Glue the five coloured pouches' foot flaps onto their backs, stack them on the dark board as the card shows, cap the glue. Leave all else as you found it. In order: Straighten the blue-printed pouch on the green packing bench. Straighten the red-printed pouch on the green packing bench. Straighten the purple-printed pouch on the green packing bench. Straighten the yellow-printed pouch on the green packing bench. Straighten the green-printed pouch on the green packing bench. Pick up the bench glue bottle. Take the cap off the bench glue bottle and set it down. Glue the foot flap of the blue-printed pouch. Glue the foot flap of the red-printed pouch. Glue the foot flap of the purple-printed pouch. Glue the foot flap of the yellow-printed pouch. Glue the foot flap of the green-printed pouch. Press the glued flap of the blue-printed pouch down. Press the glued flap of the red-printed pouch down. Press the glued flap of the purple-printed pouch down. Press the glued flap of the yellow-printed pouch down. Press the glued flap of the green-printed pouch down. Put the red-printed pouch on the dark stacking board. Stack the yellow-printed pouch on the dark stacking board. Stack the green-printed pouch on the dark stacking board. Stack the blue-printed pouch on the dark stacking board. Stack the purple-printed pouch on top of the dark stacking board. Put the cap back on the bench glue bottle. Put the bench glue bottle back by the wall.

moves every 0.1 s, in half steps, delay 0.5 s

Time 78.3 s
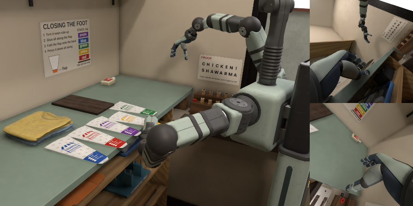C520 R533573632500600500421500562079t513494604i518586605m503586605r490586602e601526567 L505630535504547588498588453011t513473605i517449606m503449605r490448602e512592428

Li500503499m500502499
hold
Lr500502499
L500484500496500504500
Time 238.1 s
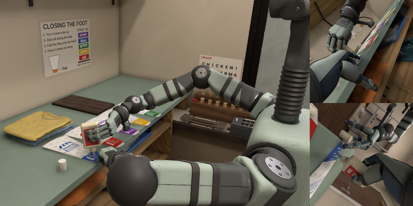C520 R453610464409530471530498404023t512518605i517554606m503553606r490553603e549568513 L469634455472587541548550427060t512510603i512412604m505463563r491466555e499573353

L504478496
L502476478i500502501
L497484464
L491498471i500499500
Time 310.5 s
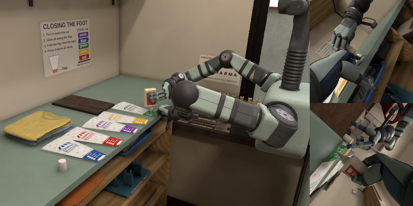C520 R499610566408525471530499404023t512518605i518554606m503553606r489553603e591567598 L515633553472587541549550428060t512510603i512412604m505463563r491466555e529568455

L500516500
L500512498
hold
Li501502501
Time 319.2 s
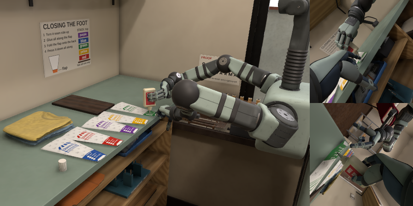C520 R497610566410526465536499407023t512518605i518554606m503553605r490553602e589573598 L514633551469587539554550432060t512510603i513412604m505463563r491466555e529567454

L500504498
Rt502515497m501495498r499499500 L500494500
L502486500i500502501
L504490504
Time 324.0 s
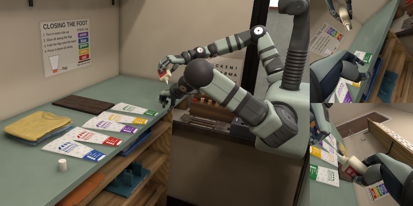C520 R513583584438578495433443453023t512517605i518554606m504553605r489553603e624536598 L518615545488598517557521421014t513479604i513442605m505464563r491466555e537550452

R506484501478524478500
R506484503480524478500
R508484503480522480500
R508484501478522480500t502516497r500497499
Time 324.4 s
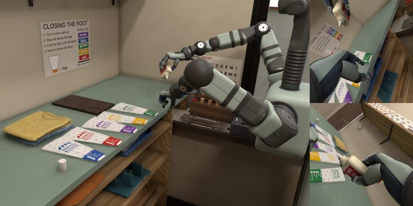C520 R514580585450586491417449476023t512517605i518554606m504553605r489553603e626532594 L518615545488598517557521421016t513480604i513441605m505464563r492466556e537550452

R508484501478524478500
R508484503480524478500
R508484503480524480500
R506484503478524480500
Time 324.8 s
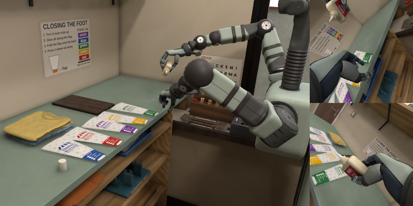C520 R515577585462591484408461499023t512517605i518554606m504553605r489553603e626529589 L518615545488598517557521421016t513480604i513441605m505464563r492466556e537550452

R508486501478524480500
R508486501480522480500
R506490501489512489500
R502496500496504496500
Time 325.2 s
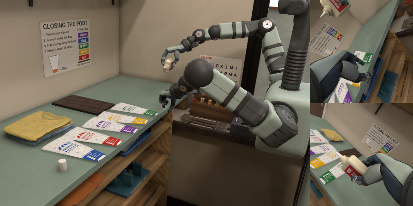C520 R517574586473593475405478521023t513517605i518554606m504553605r489552603e625527586 L518615545488598517557521421016t513480604i513441605m505464563r492466556e537550452

hold
R502498498
L494500495498500500500
L460500480496498498500
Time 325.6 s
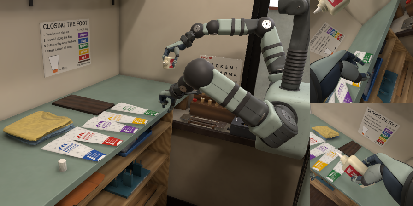C520 R519572586482591463408498539023t513518605i518554606m504553605r489552603e623526584 L518615545488598517557521421016t513480604i513441605m505464563r492466556e537550452

L421500463494496495500
L402500455493494493500
L400500453493494493500e489522485
L402500455493494493500e489522493
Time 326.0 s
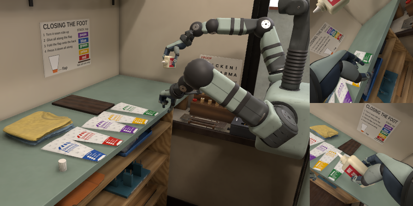C520 R519571586483591462409500541023t513518605i518554606m504553605r489552603e622526584 L518615545488598517557521421016t513480604i513441605m505464563r492466556e537550452

L402500455493494493500e489518507
L402498455493494493500e490516517
L402500455492494495500
L402500457492494495500
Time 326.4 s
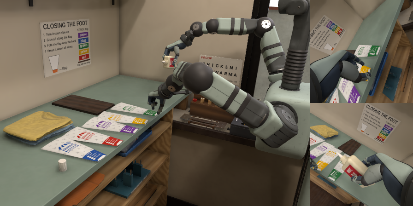C520 R519571586483591462409500541023t513518605i518554606m504553605r489552603e622526584 L504615539491599512560516422016t513480604i513441605m505464563r492466556e536552447

L409500459492494495500
L444498475494496497500
hold
hold
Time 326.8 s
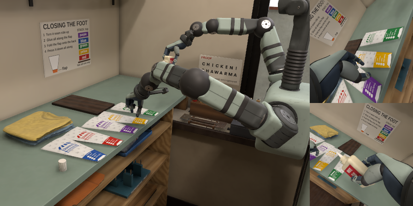C520 R519571586483591462409500541023t513518605i518554606m504553605r489552603e622527583 L482616529496600507564508424016t513480604i513441605m505464563r492466556e534556447

hold
L502498498 B500501500
B496509500
B490523500
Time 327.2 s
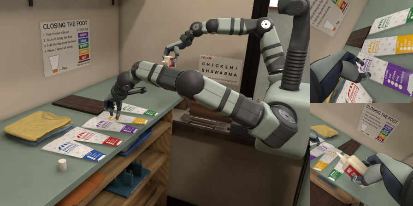C520 R518571586483591462409500541023t513518605i518554606m504553605r489552603e622527583 L464616521499600501567501425016t513480604i513441605m505464563r492466556e532559456

B484536499
L501496484 B481544500
B480546500
B483540500
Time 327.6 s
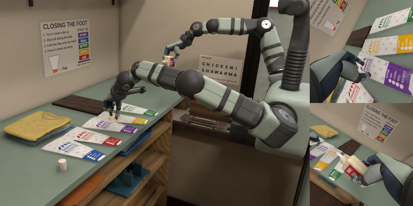C520 R519571586483591462409500541023t513518605i518554606m504553605r489552603e622527583 L464616521499600501567501426016t513480604i513441605m505464563r492466556e532559456

Rt500516497m500496499 B488529500
B495514500
hold
hold
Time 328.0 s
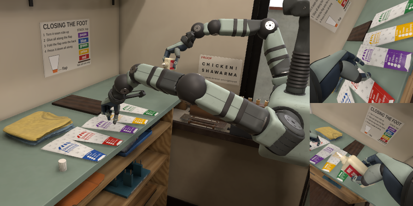C520 R519571571483591462409500541023t513518605i518554606m504553605r489552603e623526568 L464616506499600501567501426016t513480604i513441605m505464563r492466556e532559440

hold
hold
hold
hold
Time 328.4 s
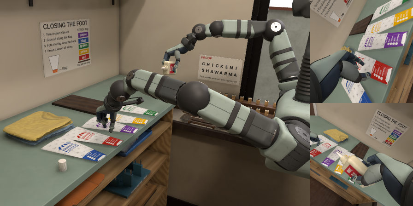C520 R518571556483591463409500541023t513518605i518554606m503553606r489552603e622527554 L463616491499600501567502426016t513480604i513441605m505464563r492466556e532559427

hold
hold
hold
L496520502
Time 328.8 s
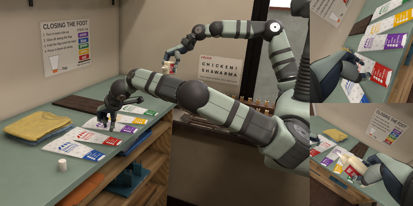C520 R518571558483591462409500541023t513518605i518554606m503553606r489552603e622527555 L463616493499600501567501426016t513480604i513441605m505464563r492466556e532559427

L489542505500502500500
L487552507
L489548507502502500500
L495536506
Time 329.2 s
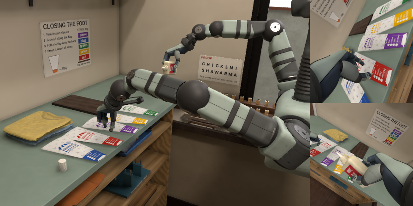C520 R518571557483591462409500541023t513518605i518554606m503553606r489552603e622527555 L463616493499600501567501426016t513480604i513441605m505464563r492466556e532559427

L502522498500502502500
L515510493500504502500
L527506488500506500500
L533506487500508500500
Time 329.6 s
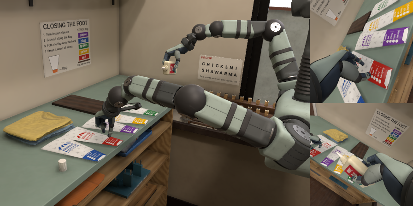C520 R518571557483591462409500541023t513518605i518554606m503553606r489552603e622527555 L461623494499600501566501425016t513480604i513441605m505464563r492466556e530564430

L533504487500508500500t501503501
L533504487500508498500t501505501
L531504487500508500500
L523498490498506500500t501506501
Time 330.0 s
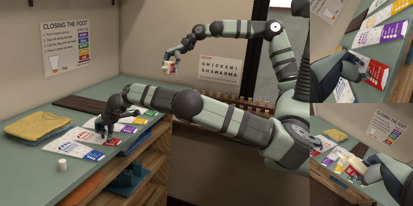C520 R518571557483591462409500541023t513518605i518554606m503553606r489552603e622527555 L461629494498600501565502424014t512478604i513441605m505464563r492466556e529566429

L515490493
L519476494t501505501
L529464489t500501500
L523472490t500498500
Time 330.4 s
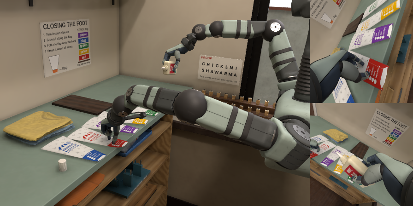C520 R518571557483591462409500541023t513518605i518554606m503553606r489552603e622527555 L467629492499600502560502420012t512477604i513441605m505464563r492466556e530564422

L511488495t500492499i500505499m500500499r500500499
Lt500498500i499500500m501500500r501500500
Rt499516496 L500500500r500500501
Lr500500501
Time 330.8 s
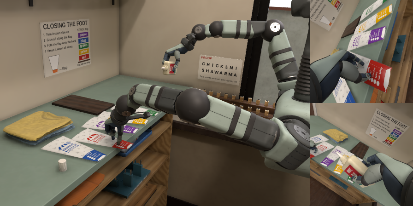C520 R518571557483591462409500541023t513518605i518554606m503553606r489552603e622527555 L471627490499600501558501419018t513482605i513441605m505464563r492466556e531561418

hold
L507498495508496503500
L515500489522492506500e499526444
L521500486531488509500
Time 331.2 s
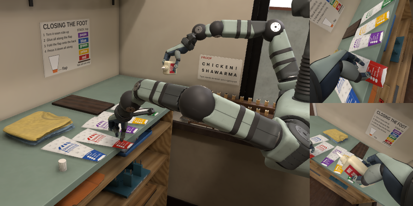C520 R518571557483591462409500541023t513518605i518554606m503553606r489552603e622527555 L474623489499600501558502419012t513478604i513443605m505464562r492466555e532559416

L524502482533486509500
L526500484533486509500
L525500488533486509500
L525502488531486509500
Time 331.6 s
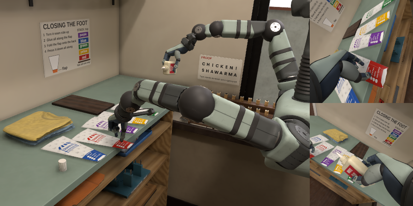C520 R518571557483591462409500541023t512518605i518554606m503553606r489552603e622527555 L474623489498600503559503420015t513480605i512441605m506464562r492466556e532560414

L525504486531486509500
L525502486533486509500
L525502486533486509500
L525504488533486509500
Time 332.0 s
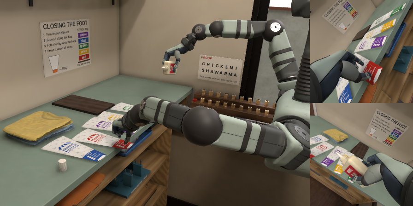C520 R518571557483591462409500541023t512518605i518554606m503553606r489552603e622527555 L478624486490596526566526429015t513480605i512441605m506464563r492466556e534567397

L523506488531488511500
L521508490531490517500
Rt501516496i500493498 L521510494528492523500
L516512496524494526500
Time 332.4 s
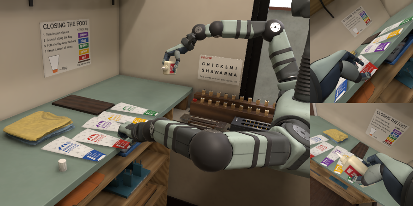C520 R518571557483591462409500541023t512518605i518554606m503553606r489552603e622527555 L483624485480586547570546446015t513480605i512441605m506464563r492466556e538576385

L512514497521498530500
L508516499517500534500
L508518499515500536500
L506518501515500538500
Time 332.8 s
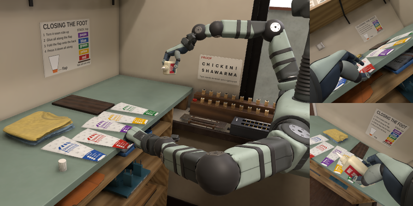C520 R518571557483591462409500541023t512518605i518554606m503553606r489552603e622527555 L488624482468571563570563465016t513480605i512441605m506464563r492466556e541585379

L504516502515500538500
L495512506513500531500e490556539
L479508510508500521500e497546528
L467504513505500511500e496530526
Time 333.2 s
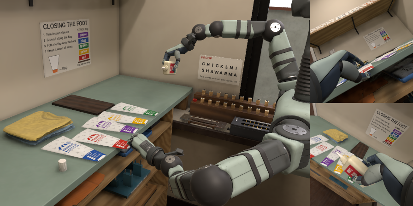C520 R518571557483591462409500541023t512518605i518554606m503553606r489552603e622527555 L489627481453552572556580479016t513480605i512441605m506464563r492466556e539595382

L460500516502500504500e492514525
L467498513
hold
L498496502
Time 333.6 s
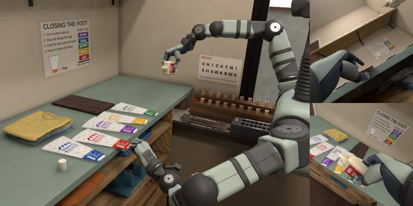C520 R518571557483591462409500541023t512518605i518554606m503553606r489552603e622527555 L489630482442531576534593488016t513480605i512441605m506464563r492466556e535607391

hold
Lt500496500i500503500m499500500
Lt500494500i500505500
Lt500494500
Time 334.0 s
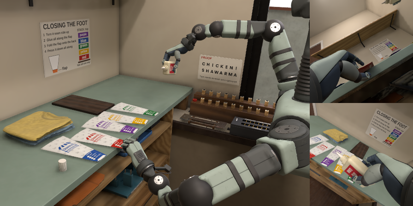C520 R518571557483591462409500541023t512518605i518554606m503553606r489552603e622527555 L481631485441526576529595489016t513480605i512441605m506464563r492466556e534610395

Lt500495500i501505500
Lt500495500i501505500
Lt500495500i501505500
Lt500495500i500505500
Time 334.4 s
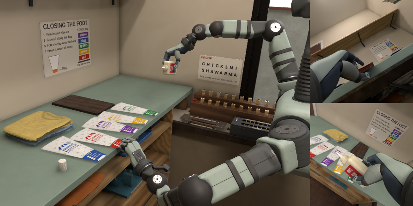C520 R518571557483591462409500541023t512518605i518554606m503553606r489552603e622527555 L480630485441527576529595489015t513480605i512441605m506464562r492466556e534610395

Lt500495500i500505500
Lt499495500i500505500
Lt500495500i501506500
Lt500494499i501506499
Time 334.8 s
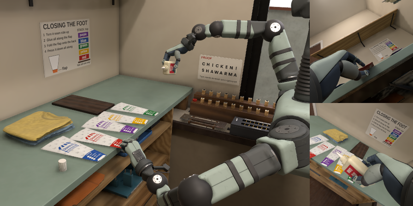C520 R518571557483591462409500541023t512518605i518554606m503553606r489552603e622527555 L480630485441527576529595489005t513473605i513447605m505464562r492466556e534610395

Lt500493499i501507498
Lt500493499i501507498
Lt500495498i501506498r500500499
Lm500500498r500500498
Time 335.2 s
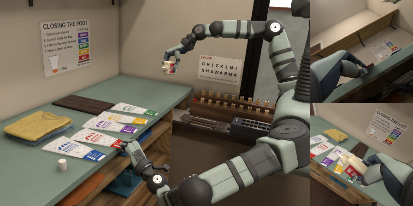C520 R518571557483591462409500541023t512518605i518554606m503553606r489552603e622527555 L480630485441527576529595489000t513468605i513452606m505464562r492466556e534610395

Lt500494498i501508497
Li501508498m500500498r500500498
Lm500500498
Rt502515497m500495498
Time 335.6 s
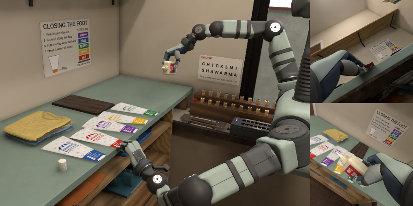C520 R518571557483591462409500541023t512518605i518554606m503553606r489552603e622527555 L480630485441527576529595489000t512465606i513454606m505464562r492466556e534610395

Lr500500499
hold
L502484500500500498500
L498458500499500494500
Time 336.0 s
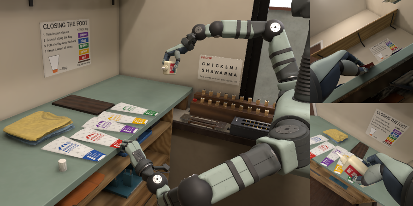C520 R518571557483591462409500541023t512518605i518554606m503553606r489552603e622527555 L480630485441527576529595489000t512465605i513454606m505464561r492466554e534610395

L492432501497500490500
L487420505495500487500
L483412506493500487500
L477404508493500485500
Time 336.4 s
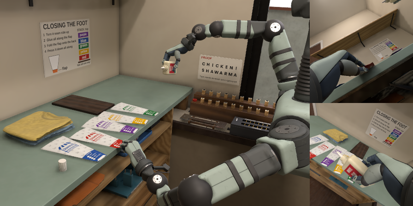C520 R518571557483591462409500541023t513518605i518554606m503553606r489552603e622527555 L480630485441527576529595489000t512466606i514455606m505464559r492466553e534610395

Rt500515496 L471396509495500486500
L467398511495500487500
L460400514497500490500e500452502
L456406516
